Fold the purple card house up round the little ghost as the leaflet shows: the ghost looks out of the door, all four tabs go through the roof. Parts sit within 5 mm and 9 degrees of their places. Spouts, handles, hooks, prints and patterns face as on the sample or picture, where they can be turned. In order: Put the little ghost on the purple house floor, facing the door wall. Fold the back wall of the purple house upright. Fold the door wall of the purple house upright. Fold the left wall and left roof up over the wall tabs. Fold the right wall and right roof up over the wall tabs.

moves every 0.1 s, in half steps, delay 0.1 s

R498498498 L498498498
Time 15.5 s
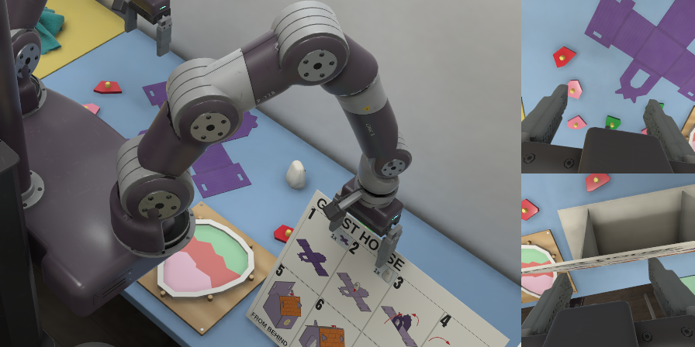C547 R574792480499600500572500431094e536677472 L471801619500600500573500431094e449690581

R492496503500502500500 L499500496500502500500
R485490510500504500500 L499502494500506500500
R469482523502508498500 L498508488500516500500
R451474538501514496500 L499514480500526500500
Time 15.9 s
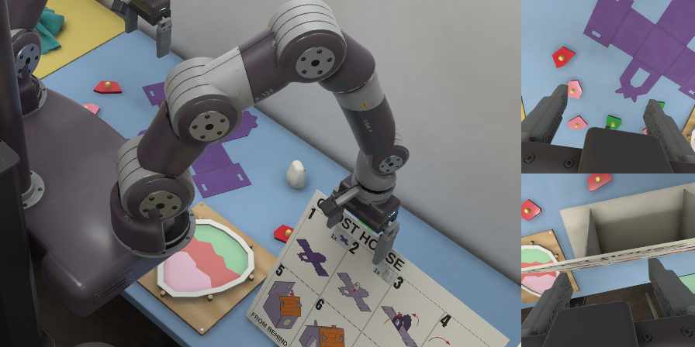C547 R573791482499600500571500429094e535676472 L471801618500600500570500429094e449690581

R434476559503526495500 L500522474500534500500
R423486575503538493500 L501526467500542498500
R417502588505548491500 L504530463500548498500
R420514594507552491472 L504530461500548500500
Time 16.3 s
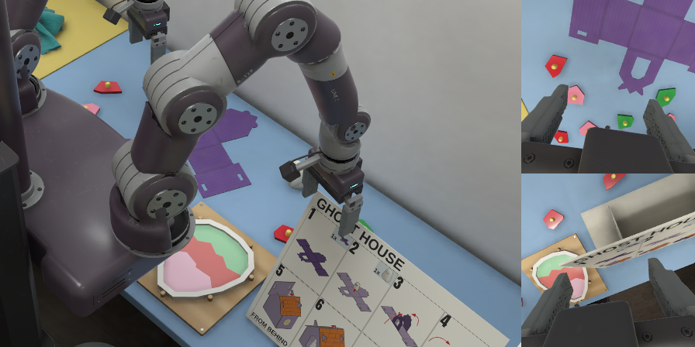C547 R559787495505600500553498415094e524670478 L472806612500600500548500412094e451691580

R430524596507556491500 L504530461500548500500
R441534598507556491500 L504530461500548500500
R456540592507552491500 L503528465500544500500
R470544582507546493500 L502522471500538500500
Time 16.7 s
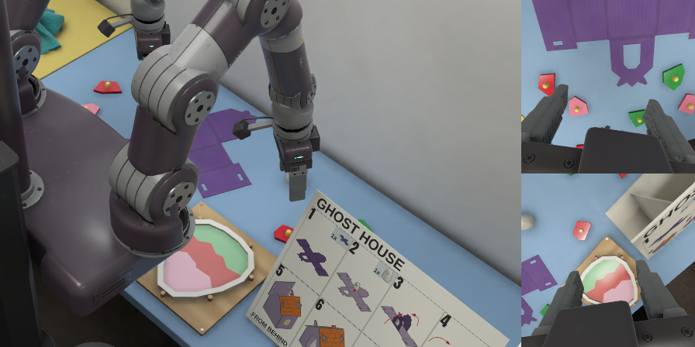C547 R545793516513599499516497401066e516673491 L473814604500600500514500401094e455694579

R481538562505534495500 L501514478500526500500
R488526540506522497500 L501508484500516500500
R493512519504512497500 L500504490500510498500
R497504505 L499500494
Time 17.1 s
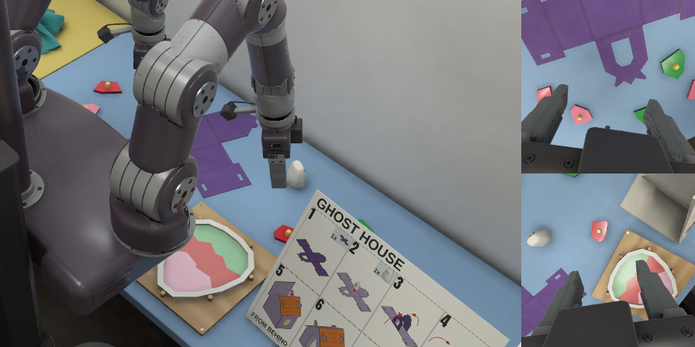C547 R542800527517599498493500400066e514681501 L473817601500600500496500400094e457696578

L500498498500500500500
hold
hold
hold
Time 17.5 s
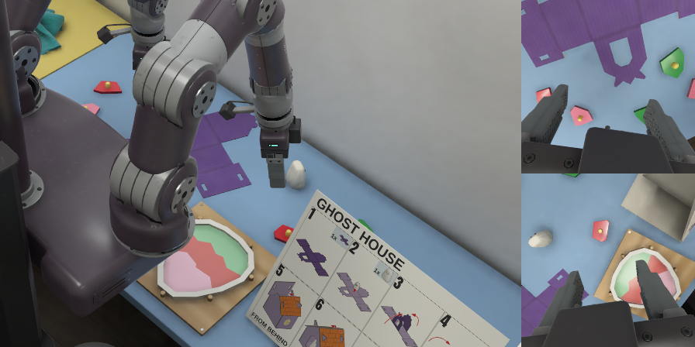C547 R542800528517598499492500400066e514682502 L473817601500600500495500400094e457696578

hold
hold
R499498496 L497496496
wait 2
R498498498
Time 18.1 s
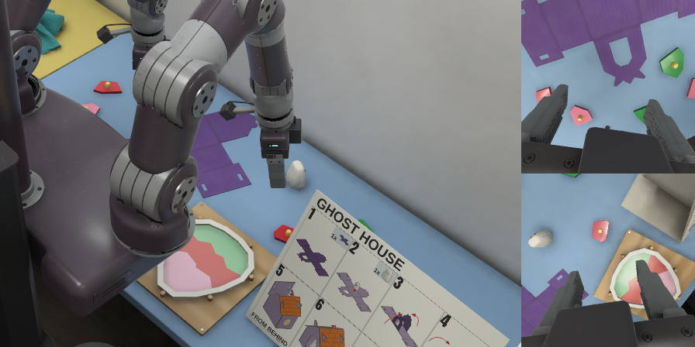C547 R542800528517599499492500400066e514682501 L473817600500600500495500400094e457696578

B502504497
B506514490
B513528480
B519540470
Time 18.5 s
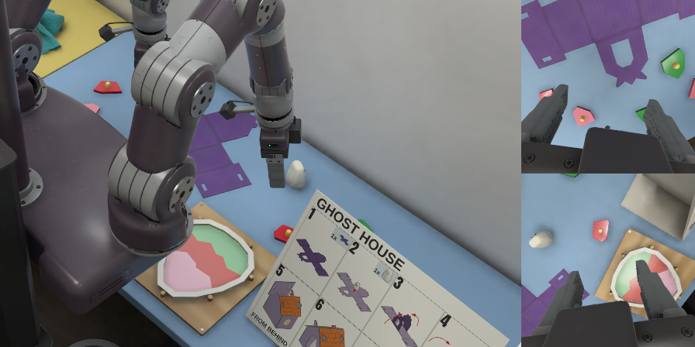C547 R541800529517599499489501401066e512682505 L475816604500600501492501400094e457696584

B523548464
B525552461
B525553461
B523550463
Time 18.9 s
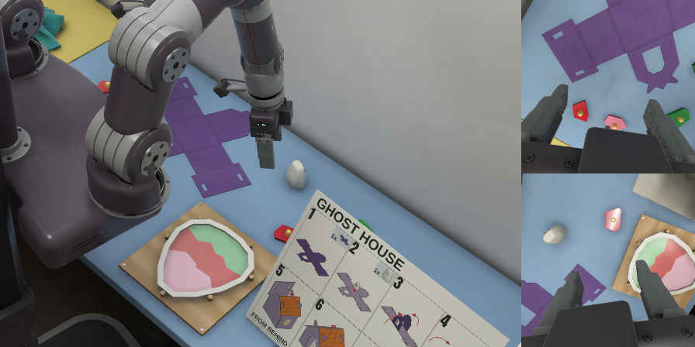C547 R537800541517598496480500402066e507682516 L479817622500600500483500402094e459696599

B519541469
B514530477
R501498491 B508516488
hold
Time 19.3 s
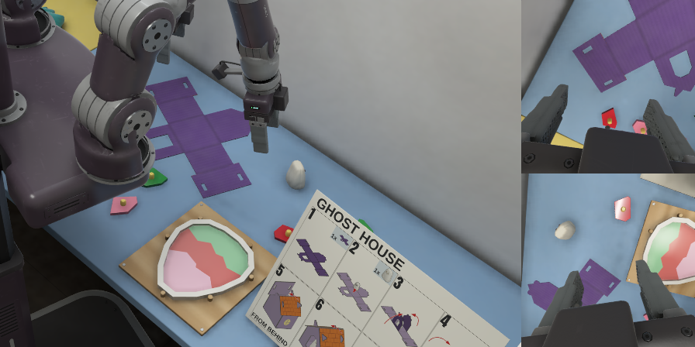C547 R536800550517598495472500404066e503681528 L484817635500600499474499403094e463696615

hold
hold
hold
hold
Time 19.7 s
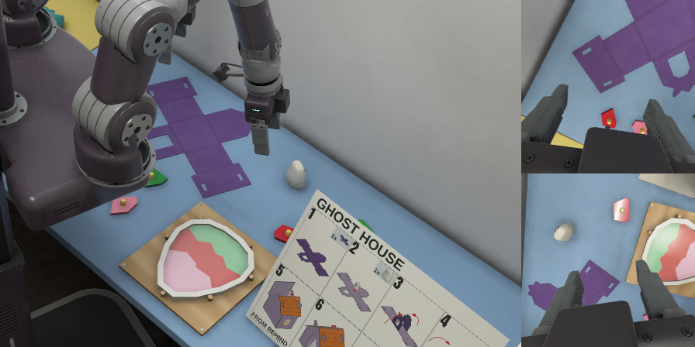C547 R536800548517599495471500404066e503681529 L484816634500600500474500403094e463696616

hold
hold
hold
hold
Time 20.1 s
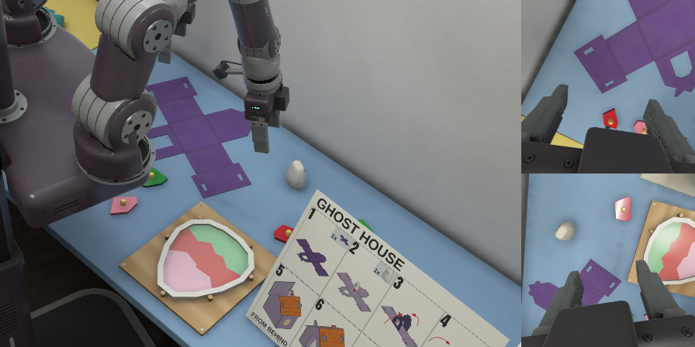C547 R536800549517598495471500404066e503681529 L484817635500600500474500403094e463696616

R503504503500504500500 L500500496500504500500
R509510512499512498500 L500506496500510500500
R518520523499522496500 L504512494500520500500
R526530533498530494500 L506516489500528500500
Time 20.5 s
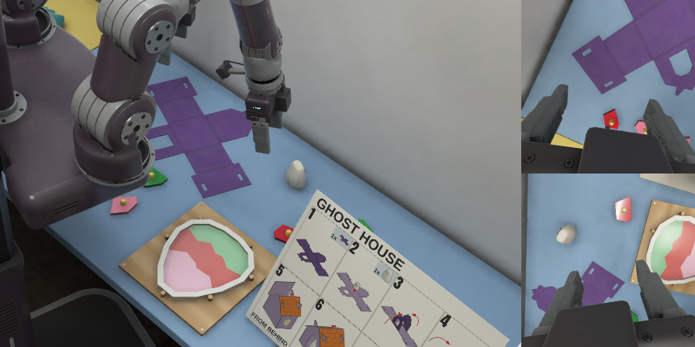C547 R538803552517598493463500407066e505685532 L485818634500600500467500406094e464697616

R535542540497540493500 L507526484500538500500
R540552547496548491500 L508536482500544500500
R542560552495552491500 L510548481500548500500
R542566554495552491500 L512556482502550499500
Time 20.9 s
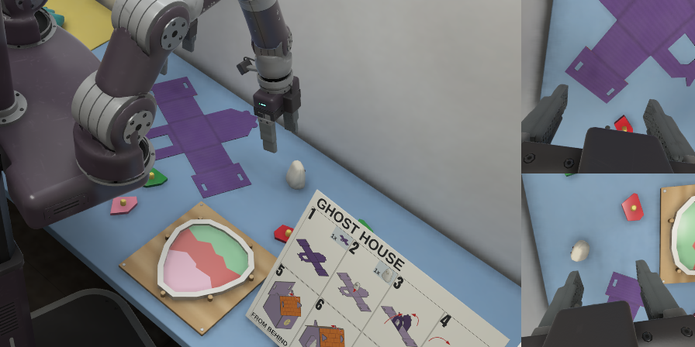C547 R545812560518597484439499421066e508695540 L487824631500600500443500418094e467701616

R542570554495550491500 L510566481501550497500
R541570551495548491500 L510572481499548498500
R533562541495542493500 L507566484500540500500
R526552533496534495500 L505556485502532499500
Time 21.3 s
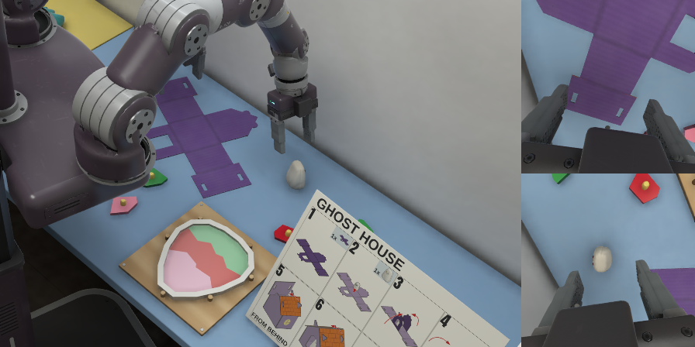C547 R554827571515595472414499448066e515717551 L489839628500600500418500443094e473714616

R518534523499522496500 L504538488501524497500
R509520513500512496500 L502522493499514498500
R504508505501506497500 L500508496500506500500
hold
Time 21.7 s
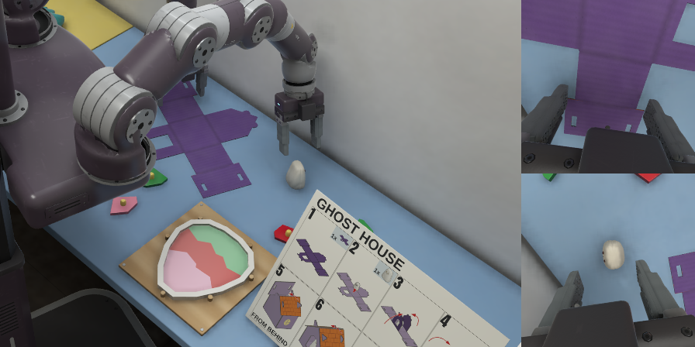C547 R557834576513594468408500462066e517732555 L490847626500600500410500456094e476722616

L499498498
hold
R499500498
R496504495 L499504498
R495512491500502500500 L499510498
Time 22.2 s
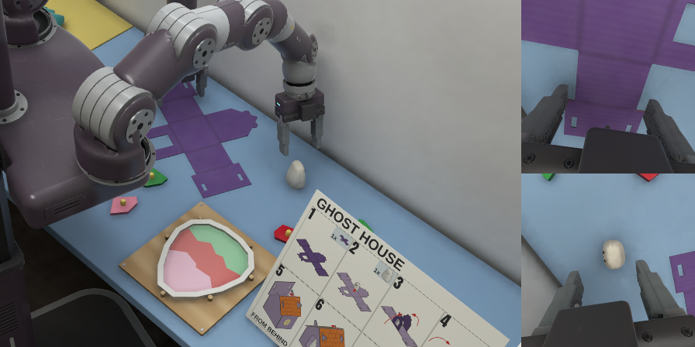C547 R558834576513594469407500462066e517733555 L490847626500600500410500457094e476723616

R495526487 L499516496
R495538482500504500500 L499522496
R498546479 L499522496
R502550478 L499518498
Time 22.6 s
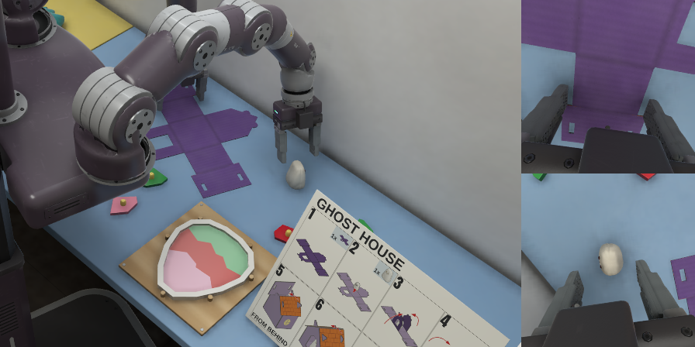C547 R557839574512594468407500464066e518736554 L490851626500600500410500457094e477726616

R504546481 L499510498
R504538483 L499506498
R502528489
R502518493 L499502498500500500500
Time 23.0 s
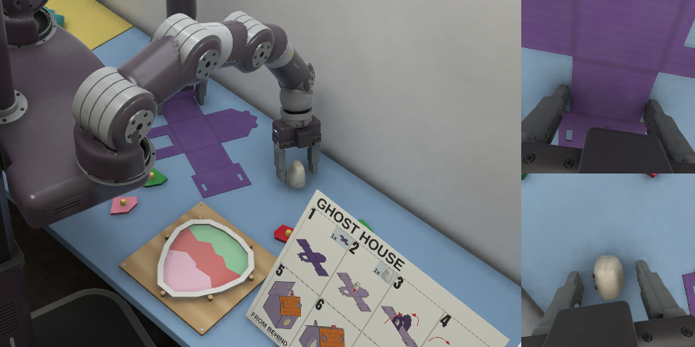C547 R558850570512594468407500464066e519745553 L490854626500600500410500456094e477729616

hold
hold
hold
hold
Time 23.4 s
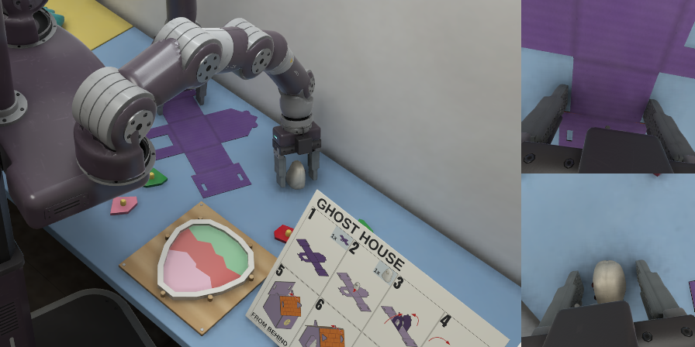C547 R558852569512594468407500464066e519747552 L491854626500600500410500456094e477729616

R499498498499500498462 L497502497500500500489
hold
R499498498500500500500
hold
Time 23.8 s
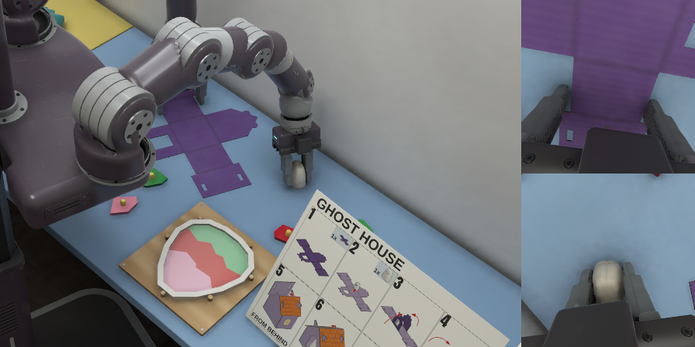C547 R558852569513594468407500464035e519747552 L491854626500600500410500456094e477729616

hold
R497498499
R497498499500500500490
hold
L497502497500500500492
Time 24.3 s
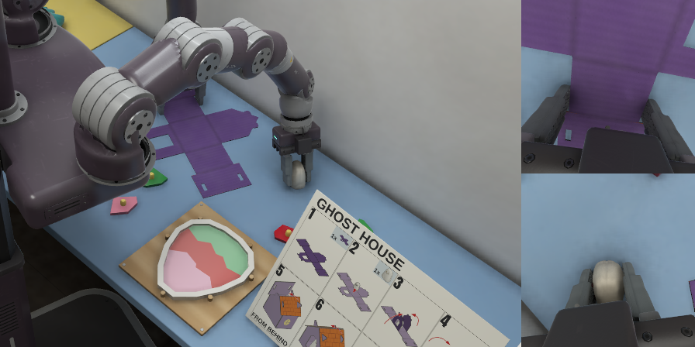C547 R558852569512594468407500464035e519747552 L491854626500600500410500457089e477729616

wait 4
R499484498 L497500497506498498500e489504483
R499464498 L493496494511496496500
R497442499 L492490490519494493500
R497426499 L489488489524494491500
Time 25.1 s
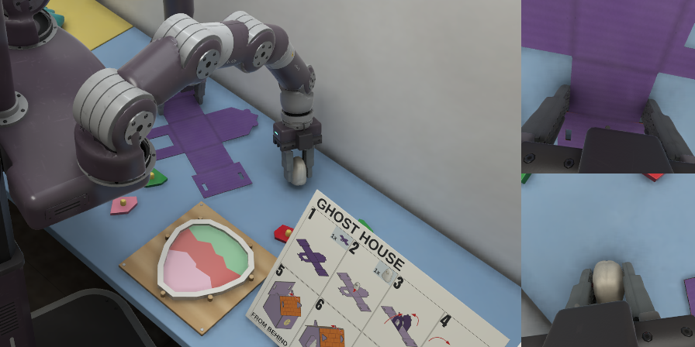C547 R558847569513594468407500464035e519743552 L490853625502600506411504455089e474729613

R495424498500496500500 L487486490526494490500
R493434498500488500500 L486484491527494492500e435514433
R490446502498480501500 L486484492528494494500e462502451
R489460504498474501500 L487484494528494494500e493494464
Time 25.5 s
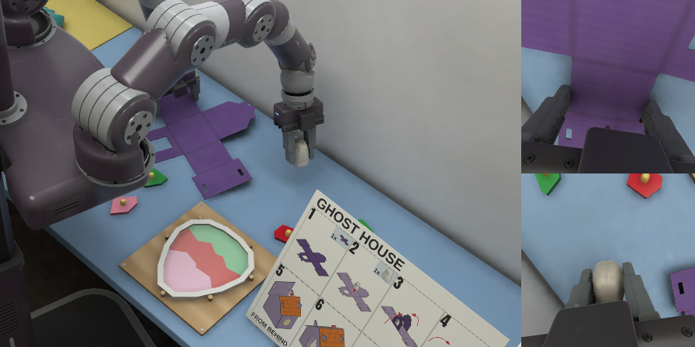C547 R557833569515594469409501459035e518728552 L488850624508597525413519453089e459731597

R484476504498470501500 L489484494529492491500e506488472
R482484505500468500500 L490480491530492488500
R481490505500466500500 L492478490532492488500
R481494505500464500500 L491476493534492487500
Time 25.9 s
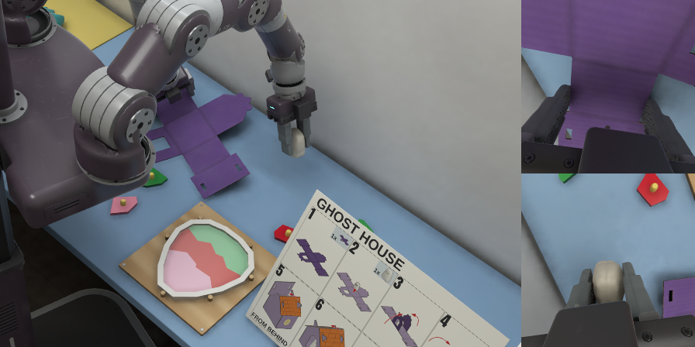C547 R554828570521594473421500439035e514720552 L486846622513589545418535455089e459729590

R481496505500462500500 L489476494534492489500
R481498505500462500500 L489480494531494490500
R481498505500464500500 L489484494523494493500e517510472
R481500507500464500500 L492492497510496498500
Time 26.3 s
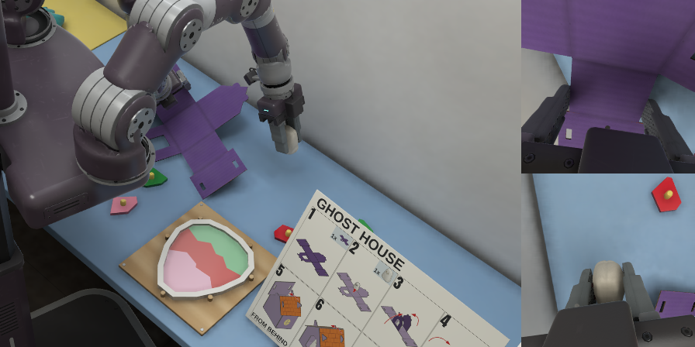C547 R550827572529594480443500418035e510716552 L485841620517574565424552460089e462731581

R481500507500464500500 L496502500497500503500
R479500508500462500500 L496510500485500512500
R478498509500462500500 L495514498477500518500
R479500506500464500500 L495516498473500519500
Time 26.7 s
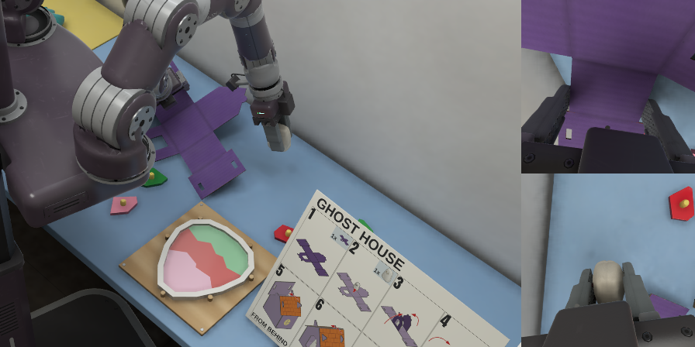C547 R546828574533594489469500405035e506713552 L484843620510581558420542456089e465729584

R479500506500464500500 L495514498471500520500
R479500508500464500500 L495514498471500520500
R478500509500464500500 L495512498471500520500
R478500509500464500500 L495510498471500520500
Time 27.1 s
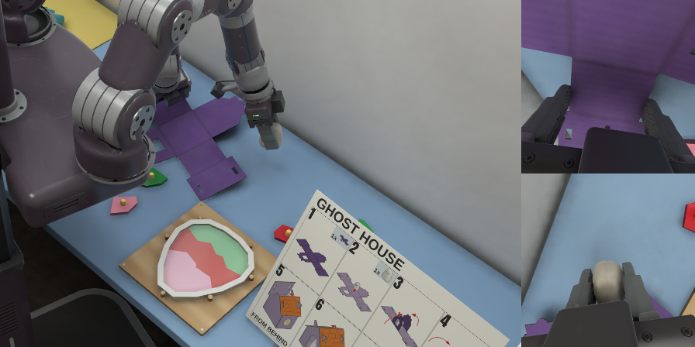C547 R542828576535594497492500400035e504712550 L483846620499591542416522450089e469727590

R478500509500464500500 L495508498471500520500
R478500509500462500500 L495506498472498522500
R478500509500462500500 L498502501472498522500
R477500507501464502500 L499498503473496519500
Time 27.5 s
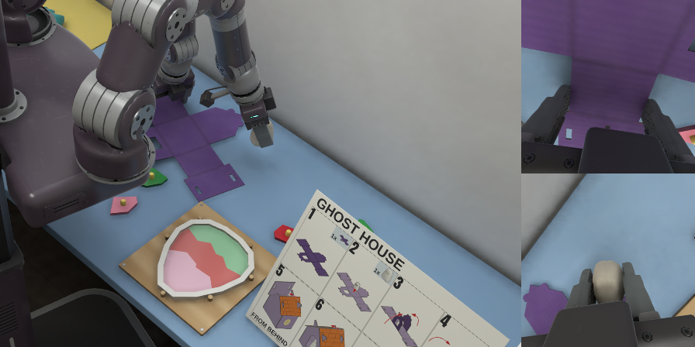C547 R537828578534594507519500402035e501712548 L481848620484596522415497447089e479725601

R477500507501464502500 L497496503473496519500
R475498508500464500500 L496494501473496519500
R476498509500464500500 L497492497473496519500
R473500508500462500500 L497490497471494520500
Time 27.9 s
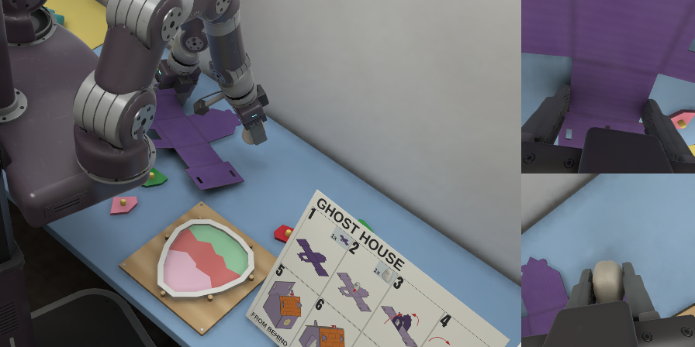C547 R533829580531594515545500411035e499711545 L480848621469595502419474448089e485726611

R475500508500462500500 L497490497472494522500
R476500509500464500500 L497492499475494518500
R476500509500464500500 L497494499482496514500
R474500510500464500500 L495498498493498505500
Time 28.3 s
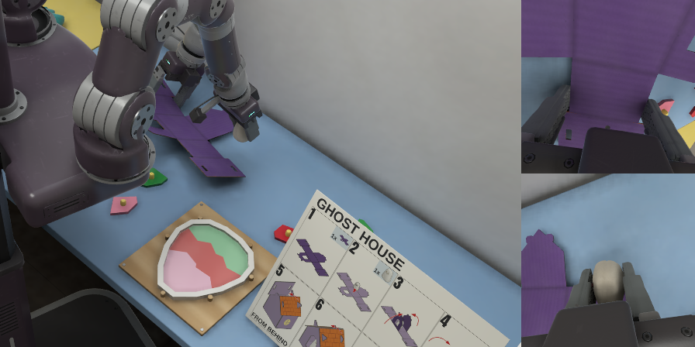C547 R527829582525594523568500426035e497712543 L480846620457588482426453452089e483731616

R473498508500464500500 L497502497504500494500
R473498508502462499500 L497506497514502486500
R473500508502462499500 L497510497522502479500
R475500508500464500500 L494512496525502475500
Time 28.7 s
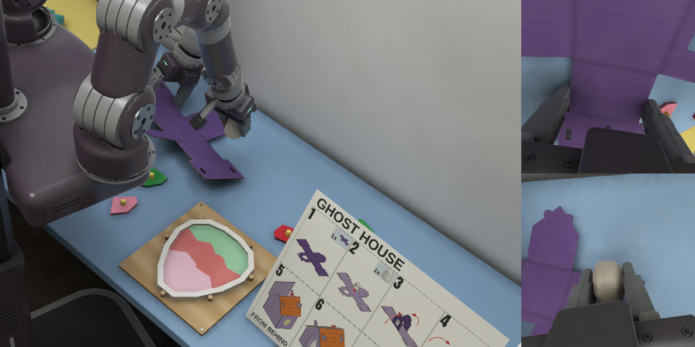C547 R522829585518594529585500448035e495713540 L479847620462591486423460450089e483730617

R475500508500464500500 L495512498525502475500
R473500508501466502500 L497510497525502475500
R476498509500468500500 L498508494523502476500
R475500508500468500500e497506497 L498508490518502480500e488500479
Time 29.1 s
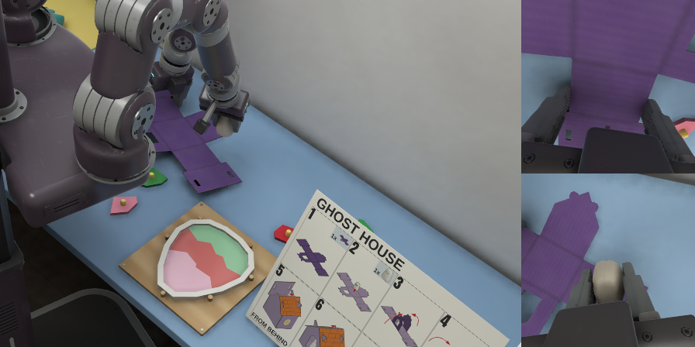C547 R517829587510594533596500472035e494714539 L478850620479598504417485446089e483726614

R472500506500466500500 L495506491515502483500
R473500508500464500500 L493504492510500487500
R473498508500462500500 L494502496506500493500
R471500509500462500500
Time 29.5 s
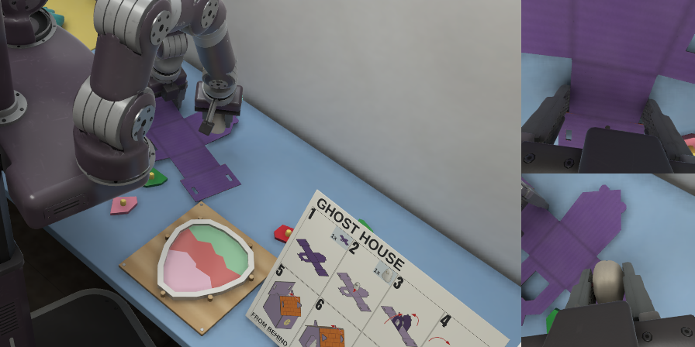C547 R510830589500594534600500501035e493715539 L478852619491599514416500446089e477726607

R472502511500464500500
R472502511500464500500
R469504510500464500500
R466506511500464500500
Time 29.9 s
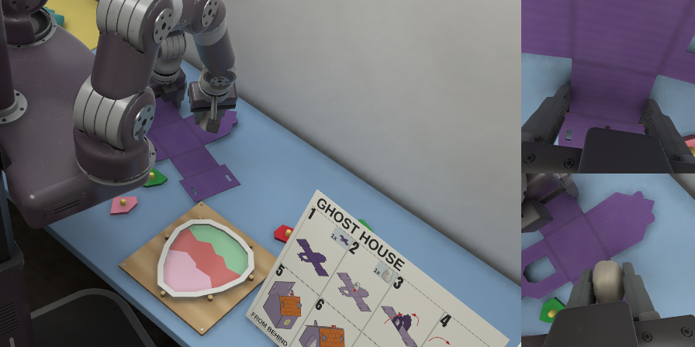C547 R504831592491594533596500528035e493716541 L478852619491599514416500446089e477727607

R462510513501464502500
R459520516501466502500
R451540523500474500500
R446552527502482499500
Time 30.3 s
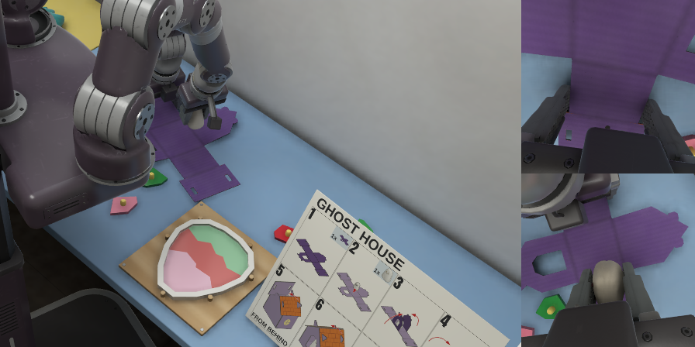C547 R497834595483594529587500549035e492719544 L478852619491599515416500446089e477727607

R459544522502492499500
R473528513
R487512505
R497502499
